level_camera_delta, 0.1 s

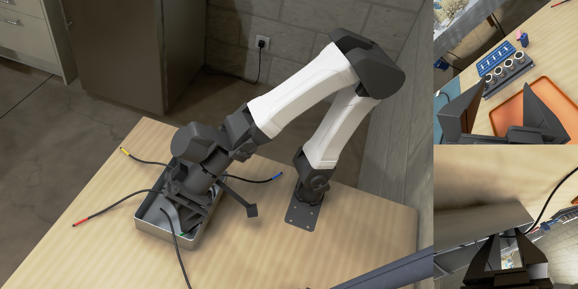R -23 709 429, -55 78 -29, 6 -31 -95, 30. L -182 641 63, -69 55 47, 72 55 42, 75. Camera 1545, 4 73 68, 100 -6 0

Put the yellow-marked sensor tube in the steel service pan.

R510473511500503500500
